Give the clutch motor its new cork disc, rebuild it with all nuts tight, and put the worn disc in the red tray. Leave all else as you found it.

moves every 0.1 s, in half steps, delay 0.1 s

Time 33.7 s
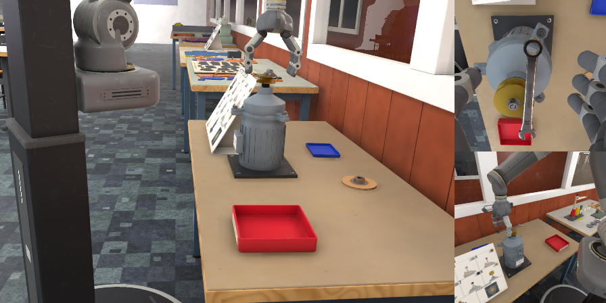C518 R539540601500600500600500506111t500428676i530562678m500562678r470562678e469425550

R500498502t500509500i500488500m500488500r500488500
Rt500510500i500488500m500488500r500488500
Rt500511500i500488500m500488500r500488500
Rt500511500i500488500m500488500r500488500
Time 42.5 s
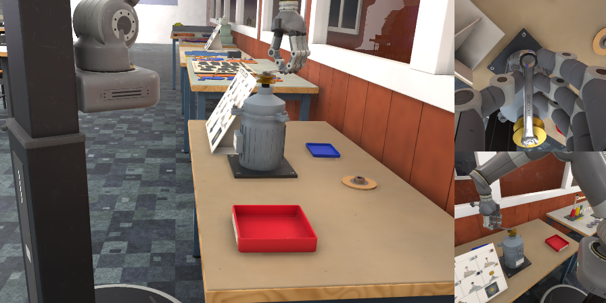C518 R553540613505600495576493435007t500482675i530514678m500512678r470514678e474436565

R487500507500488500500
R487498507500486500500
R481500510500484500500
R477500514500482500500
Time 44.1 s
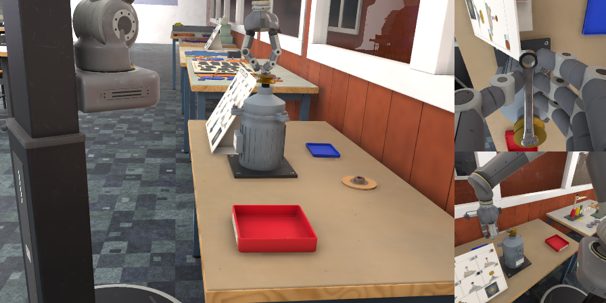C518 R533540620507600500600493499007t500482675i530514678m500512678r470514678e464427558

hold
R500500500
R504500502498504500500
R504500504500506500500
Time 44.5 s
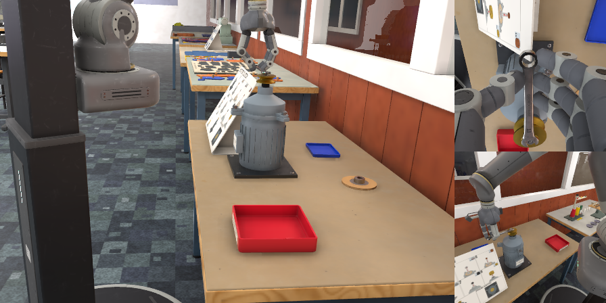C518 R530540619507600500599493510007t500482675i530514678m500512678r470514678e464426556

R499498508
R497498510
R495498514
R493500515
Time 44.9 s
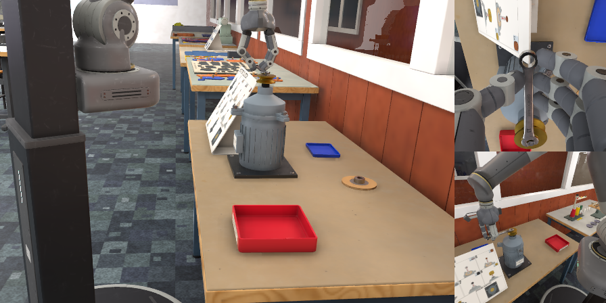C518 R530540621507600500600493507007t500482675i530514678m500512678r470514678e464427557

R490500517
R493500515
R497500510
hold
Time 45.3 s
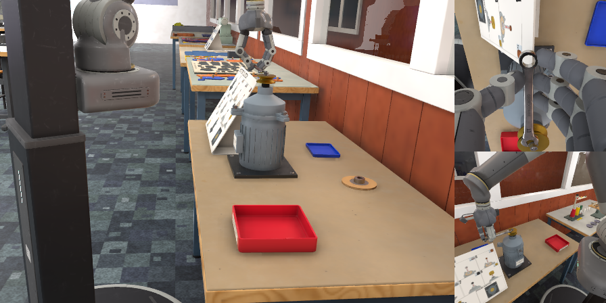C518 R528540624507600500600493507007t500482675i530514678m500512678r470514678e464427559

hold
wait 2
R500498498
hold
R502498498
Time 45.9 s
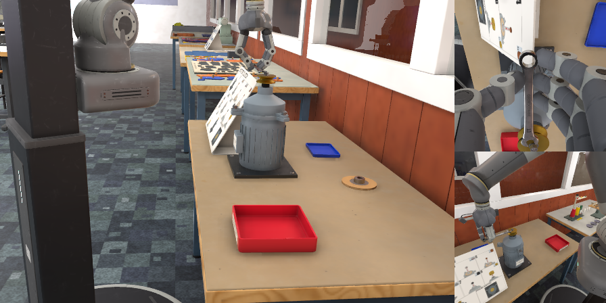C518 R528540625507600500600493507007t500482675i530514678m500512678r470514678e464428559

hold
hold
hold
R500478498
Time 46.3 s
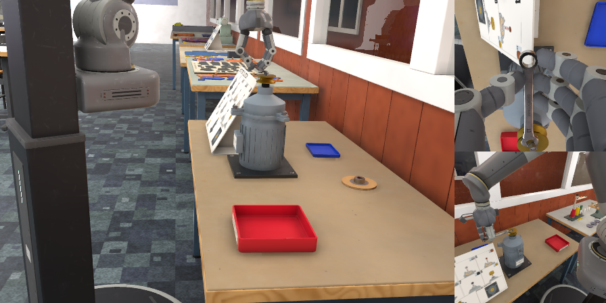C518 R529540625507600500600493507007t500482675i530514678m500512678r470514678e464428559

R502456496
R513450491
R526460482
R543478470
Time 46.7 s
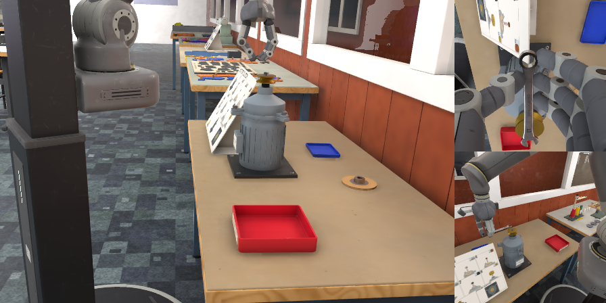C518 R530532623507600500599493507007t500482675i530514678m500512678r470514678e463426557

R556492457
R567506446502502502500
R573520435
R569532426502502502500
